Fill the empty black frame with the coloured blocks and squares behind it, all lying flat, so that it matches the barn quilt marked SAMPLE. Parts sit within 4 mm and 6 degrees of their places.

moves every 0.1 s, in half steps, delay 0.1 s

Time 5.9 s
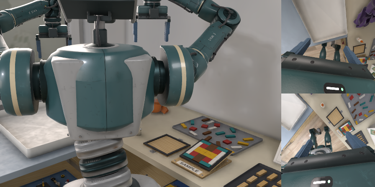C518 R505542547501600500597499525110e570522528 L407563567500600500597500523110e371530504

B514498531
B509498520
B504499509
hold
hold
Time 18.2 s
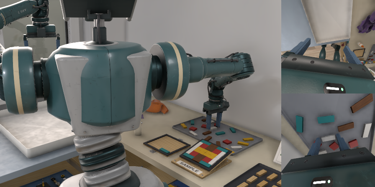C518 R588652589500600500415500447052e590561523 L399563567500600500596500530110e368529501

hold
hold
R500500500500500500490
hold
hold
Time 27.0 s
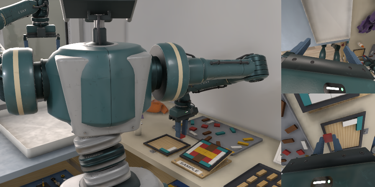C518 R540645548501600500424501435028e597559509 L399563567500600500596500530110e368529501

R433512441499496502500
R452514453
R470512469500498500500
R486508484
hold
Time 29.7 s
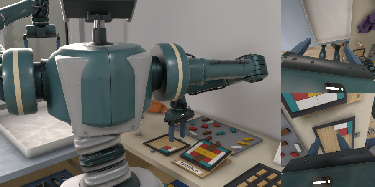C518 R543645549500600500423500436056e598559506 L399563567500600500596500530110e368529501

R585498571500504500500
R585502571500504500500
R587504572500504500500
R585506571501506498500
R576510563
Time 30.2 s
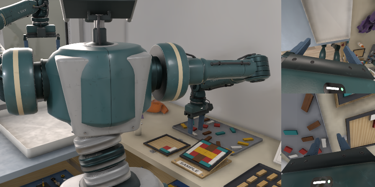C518 R566645568500600499421499439056e598559507 L399563567500600500596500530110e368529501

R565512554501504498500
R550514541
R532512528
R516508512
hold
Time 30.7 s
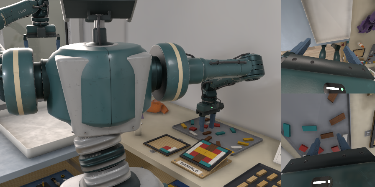C518 R578648577500600499420500440056e596559512 L399563567500600500596500530110e368529501

hold
R500500500
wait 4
R502500501
hold
R500500500
hold
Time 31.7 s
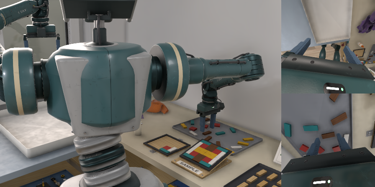C518 R578648578500600500420500440056e596559512 L399563567500600500596500530110e368529501

R500504500
R500514500
R498520499
R500516500
R500510500
hold
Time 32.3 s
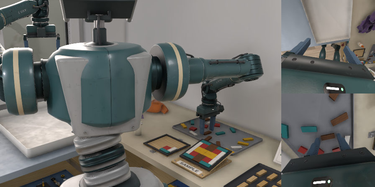C518 R578652578500600500420500440056e595560514 L399563567500600500596500530110e368529501

hold
R500500500500500500486
hold
hold
hold
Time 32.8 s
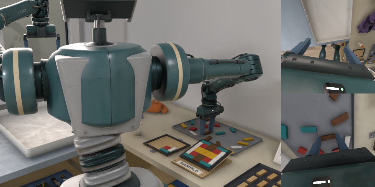C518 R578652578500600500420500440045e595560514 L399563567500600500596500530110e368529501

R500498500
R500488500
R497476498
R480472487
R460476474500498500500
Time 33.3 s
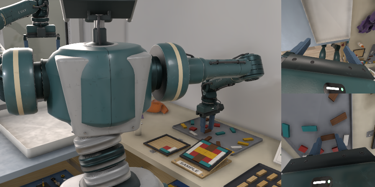C518 R576648576500600500420500440044e596559511 L399563567500600500596500530110e368529501

R438480460
R424484449500496500500
R412488441
R407494438499496502500
R405498437499494502500
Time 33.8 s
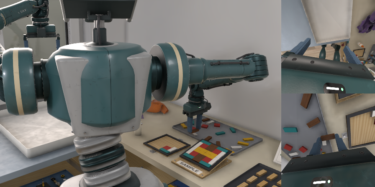C518 R556644563500600500422500438044e598559507 L399563567500600500596500530110e368529501

R405500437500494500500
R405502437500494500500
R407506438e481504545
R415510443499496502500e474504555
R426512453499496502500e471504557
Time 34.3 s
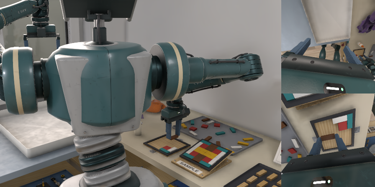C518 R531645546500600500425500434044e594560517 L400563567500600500596500530110e368529501

R446514466
R465512477
R483508486
hold
R500500500500498500500
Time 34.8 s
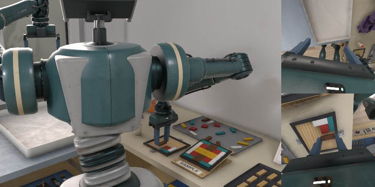C518 R523648540500600500425500434044e590561524 L399563567500600500596500530110e368529501

hold
R500502500
R500514500
R500524500
R500520496
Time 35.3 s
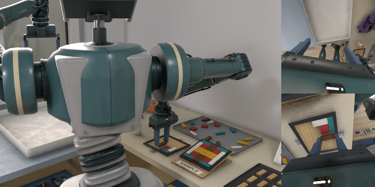C518 R523650540500600500426500433044e589562525 L399563567500600500596500530110e368529501

R500508493
R500502493
R500502496500500500506
hold
hold
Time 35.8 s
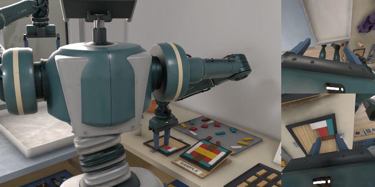C518 R522652539500600500426500433050e589562525 L399563567500600500596500530110e368529501

hold
R500498500
R500490500
R504480500500502500477
R519476503500508500500
R537476509500516500500
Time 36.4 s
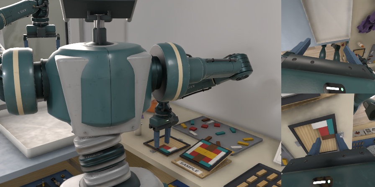C518 R524648539500600500424500435040e591561522 L399563567500600500596500530110e368529501

R557480515500524500500
R571486522500530500500
R582492528500534500500
R586494533500536500500
R586496536500536500500
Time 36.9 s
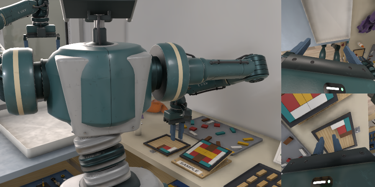C518 R543645546500600500409500458027e599559504 L399563567500600500596500530110e368529501

R587498534500536500500e511500450
R589502528500538500500e509506456
R589502521498538499500e508506458
R591504510499536497500e507502459
R592506502501536498500
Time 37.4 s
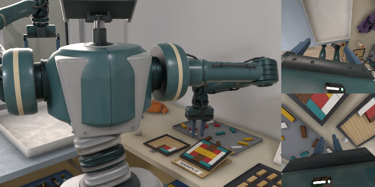C518 R567645553500600500400500491027e602560492 L399563567500600500596500530110e368529501

R586510488500532500500
R574512481500528500500
R555514481501520498500
R537514483501514498500
R518508490
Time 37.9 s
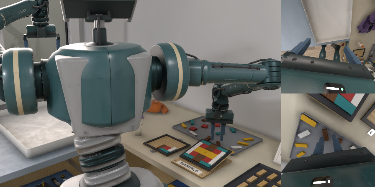C518 R584648549500600500401500514027e602559483 L399563567500600500596500530110e368529501

R507502497500502500500
hold
hold
R498500499
hold
R500506500500502500500
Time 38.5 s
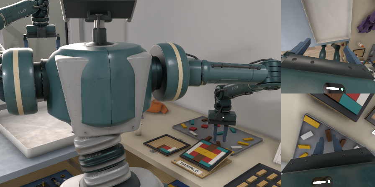C518 R585648548500600500401500515027e602559483 L399563567500600500596500530110e368529501

R499516502
R497520501500502500500
R497514501500502500500
R500508500
hold
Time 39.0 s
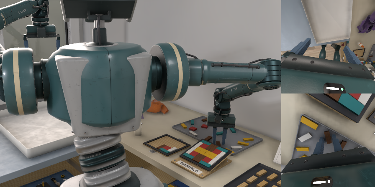C518 R585651549500600500401500516027e602559485 L399563567500600500596500530110e368529501

hold
R500500500500500500485
hold
hold
hold
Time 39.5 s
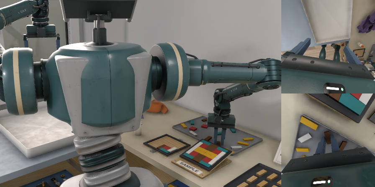C518 R585652548500600500401500517016e602559485 L399563567500600500596500530110e368529501

R500498500
R500488500
R496478502e499508490
R479474510500506500500
R459474524500512500500
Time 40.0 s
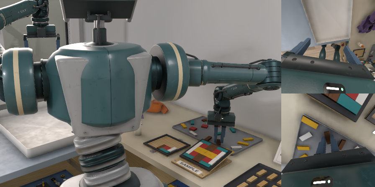C518 R583648549500600500402500518016e602560484 L399563567500600500596500530110e368530501

R437480536500518500500
R420484537500522500500
R410488533500526500500
R406492525500528500500
R403498514499528502500
